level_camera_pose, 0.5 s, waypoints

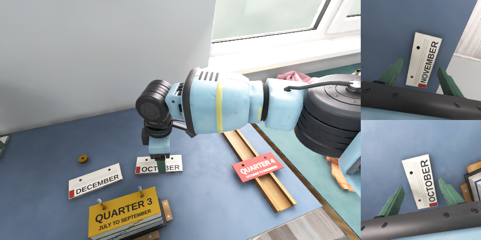R -54 439 296, -1 100 -1, 6 -1 -100, 75. L -608 438 327, 0 100 -1, -94 0 -33, 75. Base. Head 0 44. Camera 1239, 0 69 72, 100 0 0
R487610324499600499506499400075 L348609332500600499406500467075 B500500500 E500500

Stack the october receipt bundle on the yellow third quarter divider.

R486616324500600499506499400075
